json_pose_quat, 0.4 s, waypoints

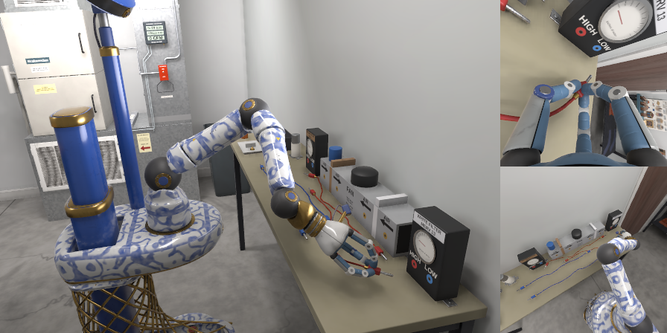R 550 -406 68, 72 -44 -55, -21 -88 43, 6, tips 0 -13 146, 4 2 142, -13 8 145. Base. Camera 165 -1058 610, 15 92 -36, 98 -18 -5
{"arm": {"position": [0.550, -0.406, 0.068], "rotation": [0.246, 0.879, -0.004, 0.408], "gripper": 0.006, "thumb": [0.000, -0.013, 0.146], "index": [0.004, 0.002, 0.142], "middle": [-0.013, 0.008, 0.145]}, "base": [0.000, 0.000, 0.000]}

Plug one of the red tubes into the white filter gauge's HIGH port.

{"arm": {"position": [0.549, -0.403, 0.070], "rotation": [0.153, 0.861, 0.177, 0.451], "gripper": 0.000, "thumb": [-0.001, 0.001, 0.138], "index": [-0.003, -0.002, 0.137], "middle": [0.002, -0.008, 0.133]}}
